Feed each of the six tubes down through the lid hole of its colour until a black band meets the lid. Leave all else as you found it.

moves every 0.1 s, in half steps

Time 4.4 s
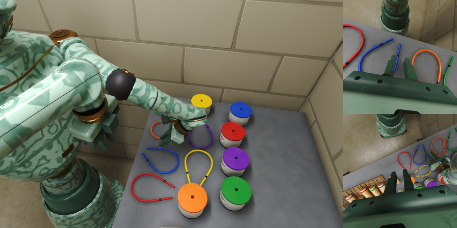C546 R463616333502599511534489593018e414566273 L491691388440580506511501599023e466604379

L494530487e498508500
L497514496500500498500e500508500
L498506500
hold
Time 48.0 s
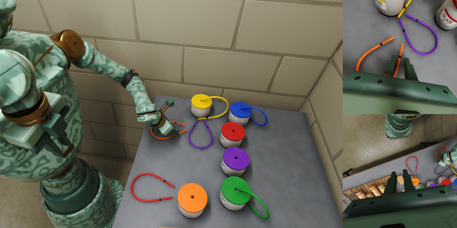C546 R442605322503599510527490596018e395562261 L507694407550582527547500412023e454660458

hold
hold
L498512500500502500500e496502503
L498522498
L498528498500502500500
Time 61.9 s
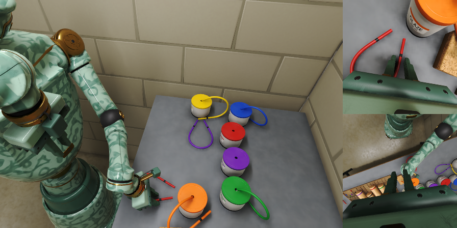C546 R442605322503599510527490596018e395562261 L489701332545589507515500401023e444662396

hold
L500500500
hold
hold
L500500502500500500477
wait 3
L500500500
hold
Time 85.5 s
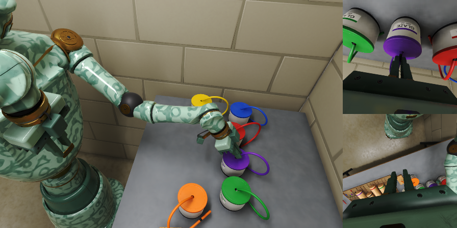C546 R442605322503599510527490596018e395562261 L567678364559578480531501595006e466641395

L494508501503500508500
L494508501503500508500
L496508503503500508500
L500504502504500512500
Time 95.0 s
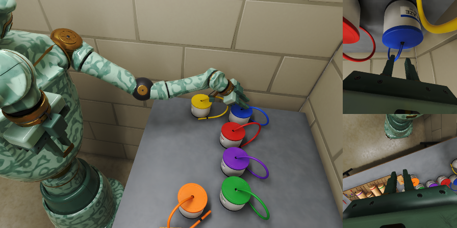C546 R442605322503599510527490596018e395562261 L588671428578563498522477595028e474640416

L460452503501500508500
L456446502500500514500
L452444501501500522500e501496496
L450444501502500526500e509488505
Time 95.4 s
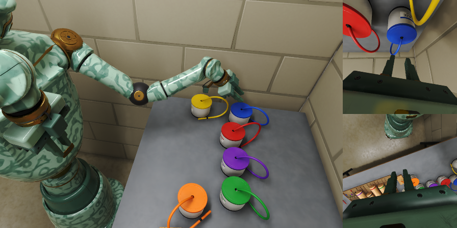C546 R442605322503599510527490596018e395562261 L579660428571570498524478595028e472642412

L452450505502500526500
L462460503501500522500
L472470502500500518500
L482480502500500512500
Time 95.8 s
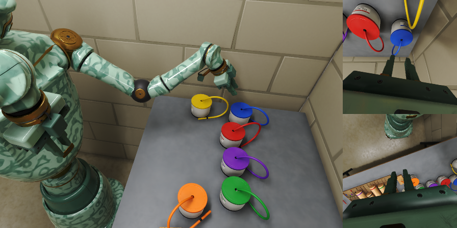C546 R442605322503599510527490596018e395562261 L571651428560580499527481594028e474639413

hold
hold
L498498500
hold
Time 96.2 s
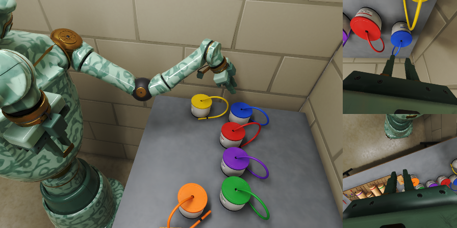C546 R442605322503599510527490596018e395562261 L570650428558581498527482595028e475638414

hold
hold
hold
hold
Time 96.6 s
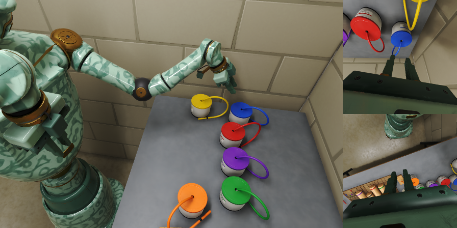C546 R442605322503599510527490596018e395562261 L570650428558582498527482595028e475638414

hold
hold
hold
hold
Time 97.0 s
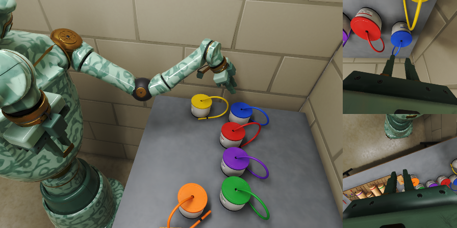C546 R442605322503599510527490596018e395562261 L570650428558582498528482595028e475638414

done
